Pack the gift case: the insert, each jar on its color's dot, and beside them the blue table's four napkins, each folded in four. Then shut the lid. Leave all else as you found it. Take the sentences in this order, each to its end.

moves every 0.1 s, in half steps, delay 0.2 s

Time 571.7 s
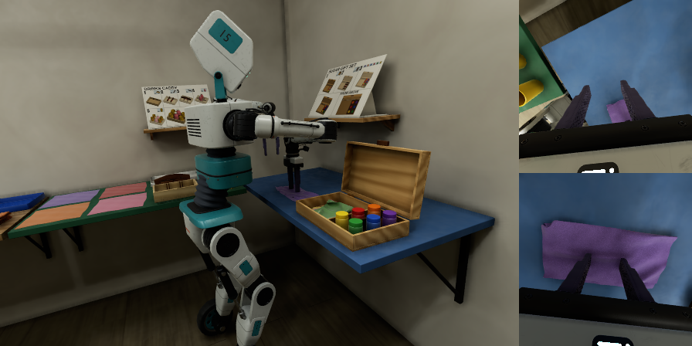C514 R538606578500600499535499406057e563527509 L514568638500600500599500513060e444489663

R500504500
R500504500500500500497
R500504500500500500496
R500504500500500500509
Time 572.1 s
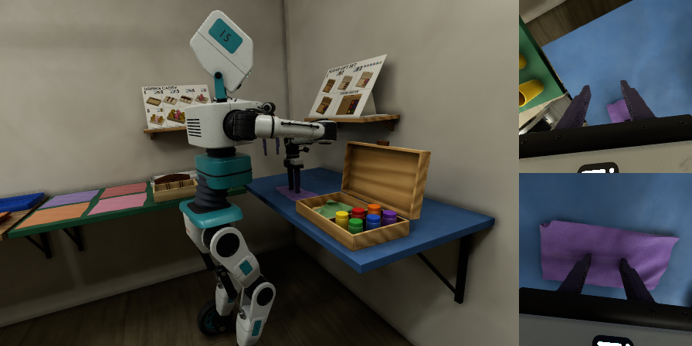C514 R538607578500600499535499406057e563527509 L514568638500600500599500513060e444489663

hold
R500502500
R500504500
R500506500
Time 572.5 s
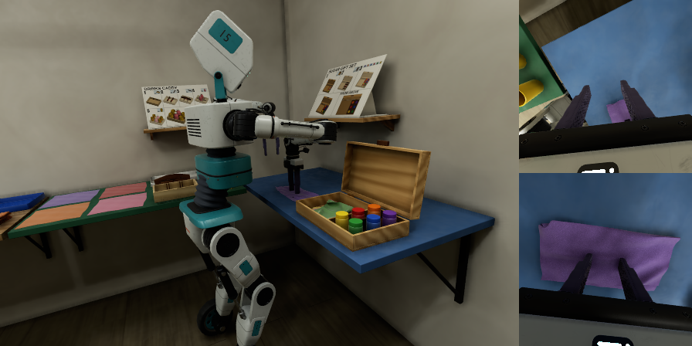C514 R538608578500600499535499406053e563528509 L514568638500600500599500513060e444489663

hold
R500504500
hold
R499506498500500500495
hold
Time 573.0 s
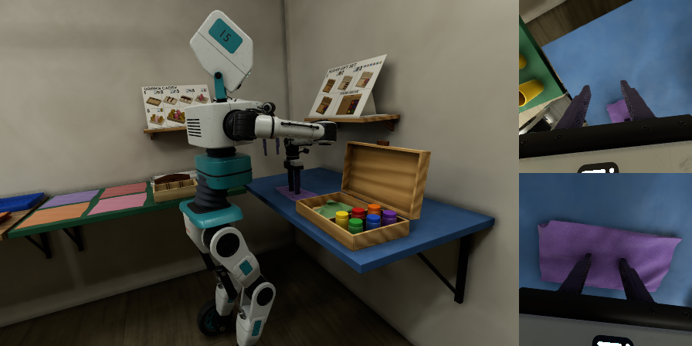C514 R538609578500600499535499406055e563528509 L514568638500600500599500513060e444489663

hold
hold
R501508497500500500496
hold
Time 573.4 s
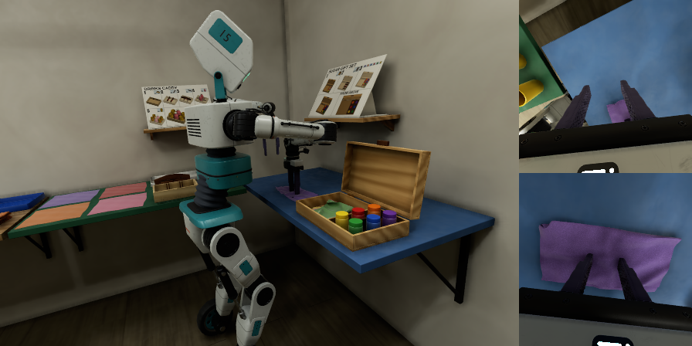C514 R538609578500600500535500406051e563528509 L514568638500600500599500513060e444489663

R501508497497500499495
hold
R501508497500500500497
hold
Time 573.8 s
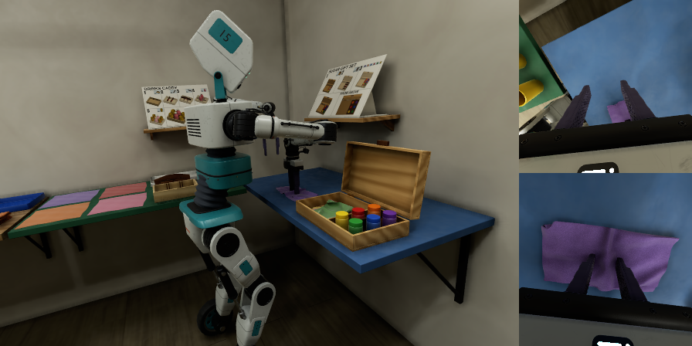C514 R538609578500600500535500406042e563528509 L514568638500600500599500513060e444489663

R501506497498500501495
hold
R499508498499500498496
hold
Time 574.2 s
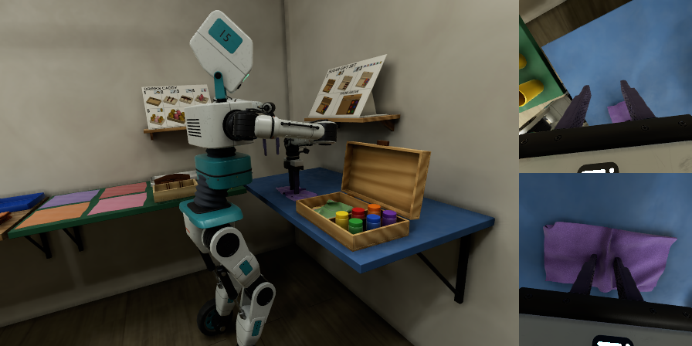C514 R538609578500600500535500406035e563528508 L514568638500600500599500513060e444489663

R501508497498500501496
hold
R501508497498500501495
hold
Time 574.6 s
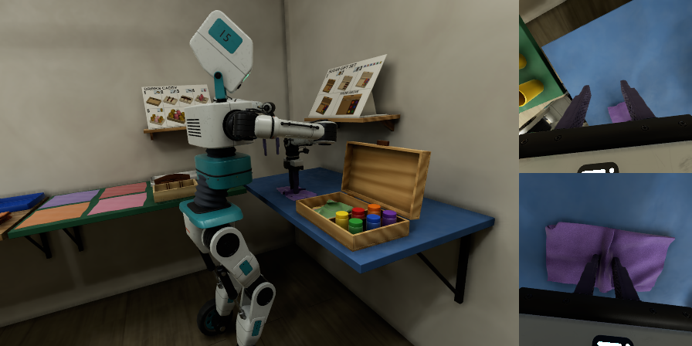C514 R538609578500600500535500406027e563528509 L514568638500600500599500513060e444489663

R501508497499500498496
hold
R501508497498500501495
hold
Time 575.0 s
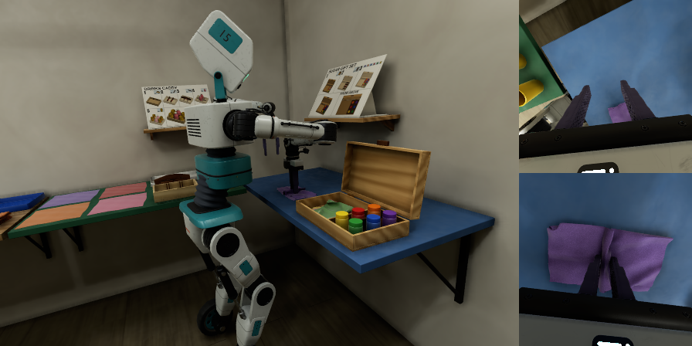C514 R538609578500600500535500406019e563528509 L514568638500600500599500513060e444489663

R501510497500502500493
R501510497499500498493
hold
R501508497498500501500
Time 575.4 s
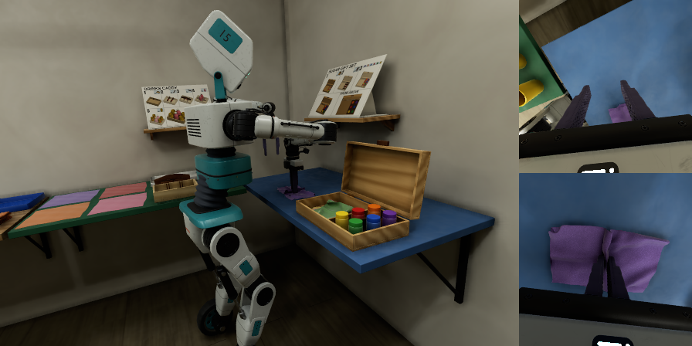C514 R538609578500600500535500406008e563528509 L514568638500600500599500513060e444489663

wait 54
R499504498
R499500498
R501494497
R501486497500500500495
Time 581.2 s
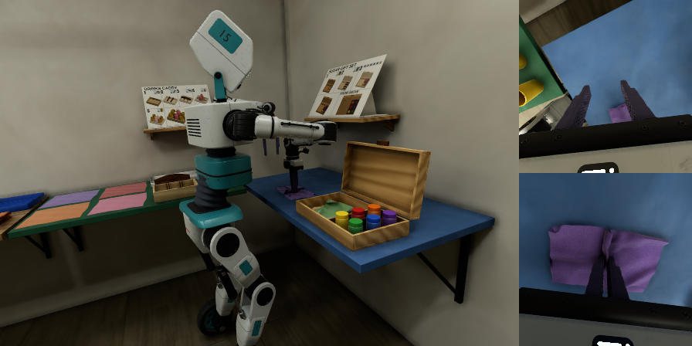C514 R538609578500600500535500406007e563528509 L514568638500600500599500513060e444489663

R500478500
R500474500
R500474500500502500500
R500474500
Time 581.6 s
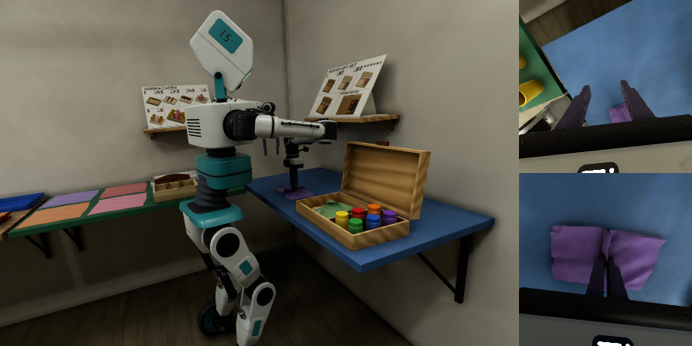C514 R538606578500600499535499406006e563527509 L514568638500600500599500513060e444489663

R500474500
R500474500
R500478500
R500482500
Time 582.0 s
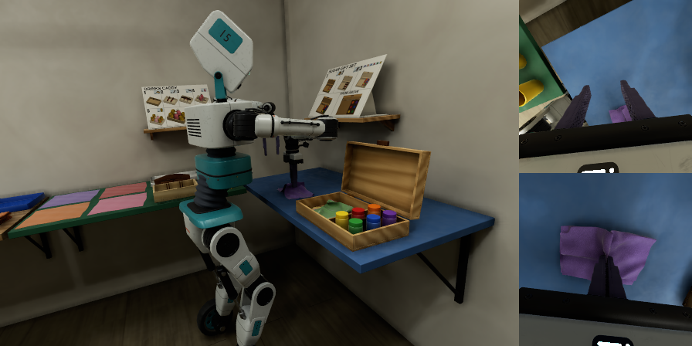C514 R538600578500600500534500406002e564524508 L514568638500600500599500513060e444489663

R500486500
R500490500
hold
hold
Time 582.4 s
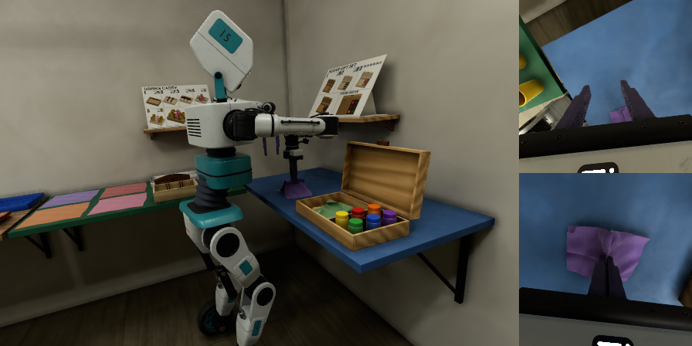C514 R538596578500600500534500406002e564522508 L514568638500600500599500513060e444489663

hold
R500496500
R500492500
R500486500
R500482500
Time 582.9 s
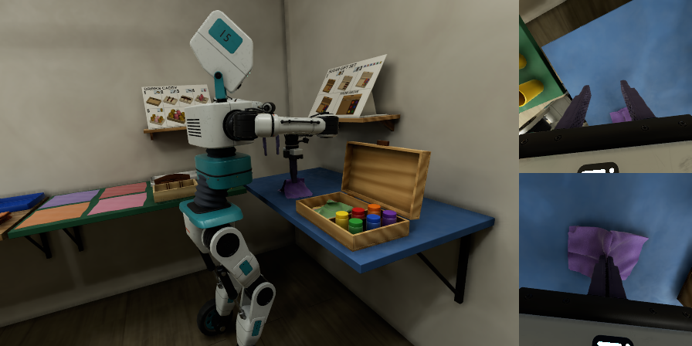C514 R538595578500600499534499406002e564521508 L514568638500600500599500513060e444489663

R498476501
R498472501
R500470500
R500470500
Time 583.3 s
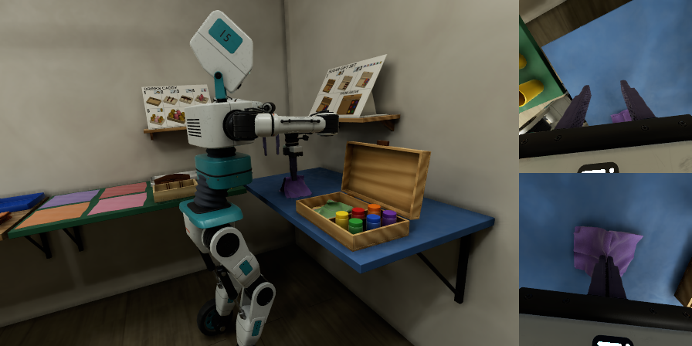C514 R538591578500600500534500406002e564519508 L514568638500600500599500513060e444489663

R500470500
R500472500
R500476500
R501480502
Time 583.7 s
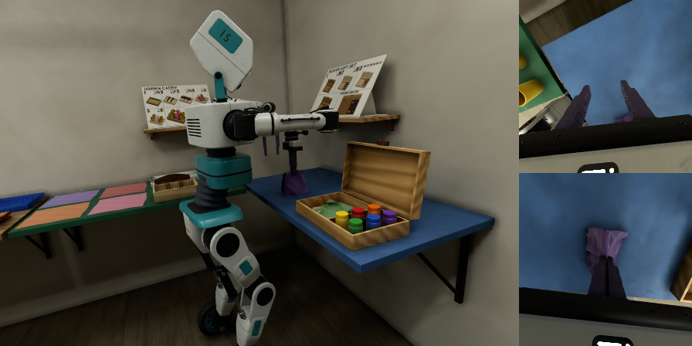C514 R538584578500600500534500406002e564516508 L514568638500600500599500513060e444489663

R500484500
R500488500
hold
hold
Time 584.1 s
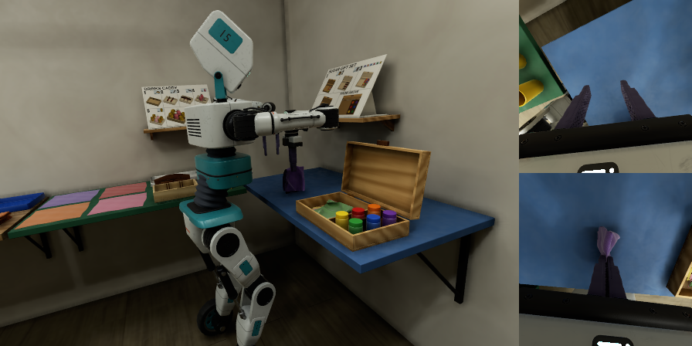C514 R538580578500600500534500406002e564514508 L514568638500600500599500513060e444489663

hold
hold
hold
hold
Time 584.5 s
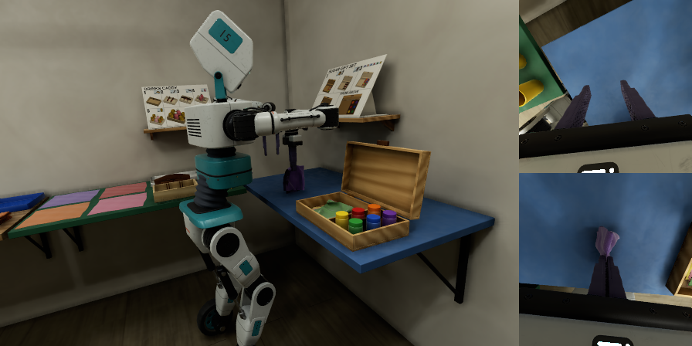C514 R538579578500600499534499406002e564513508 L514568638500600500599500513060e444489663

hold
hold
hold
R502494495
R501490490
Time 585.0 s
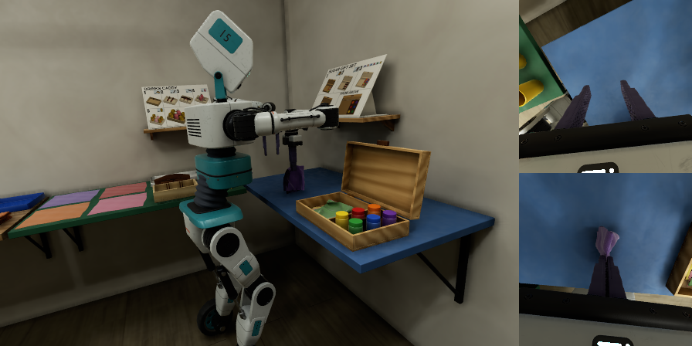C514 R538579578500600499534499406002e564513508 L514568638500600500599500513060e444489663

R503484485
R504478479
R506472474
R507470468500502500500
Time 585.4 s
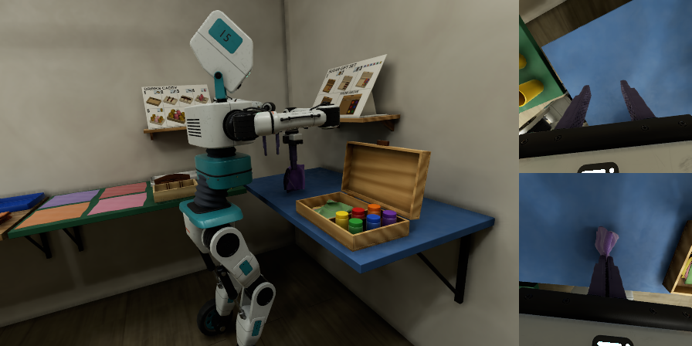C514 R539576575500600500534500406002e565512506 L514568638500600500599500513060e444489663

R509476463
R512482461
R514486460
R515492457498500501500
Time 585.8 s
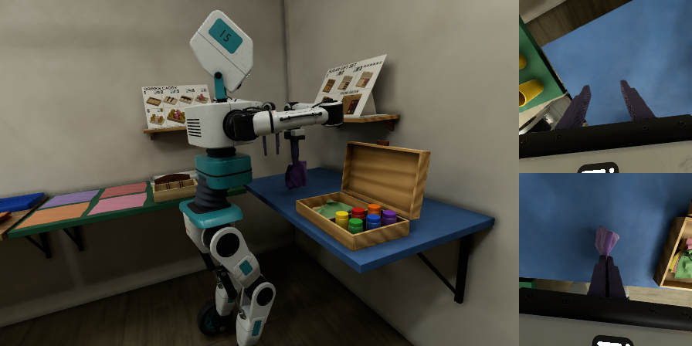C514 R540571568500600500533500406002e566510499 L514568638500600500599500513060e444489663

R516496454
R516496454
R516496454
R516496454
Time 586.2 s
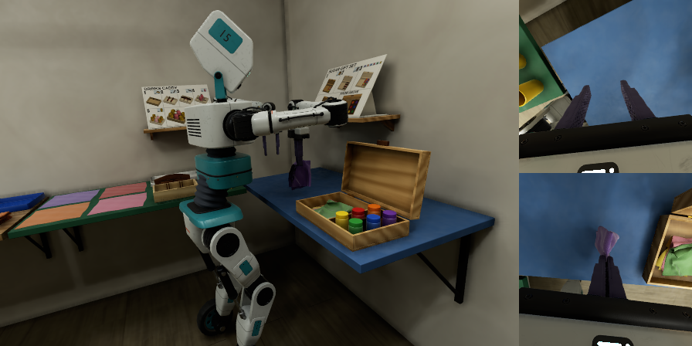C514 R544569559500600500533500406002e567509489 L514568638500600500599500513060e444489663

R516498454
R516498454
R516496454
R515496457
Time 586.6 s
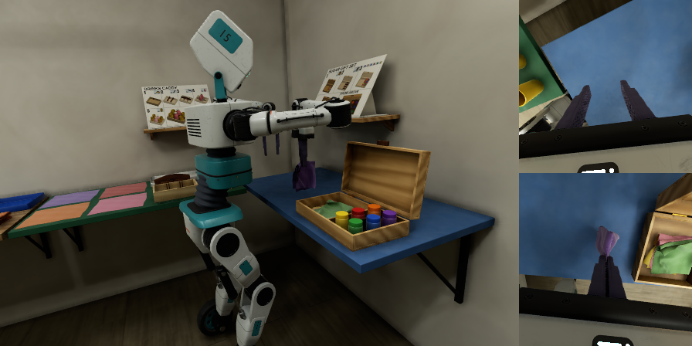C514 R547568549500600500534500406002e566510478 L514568638500600500599500513060e444489663

R513498463
R512498468
R510498476
R505498484
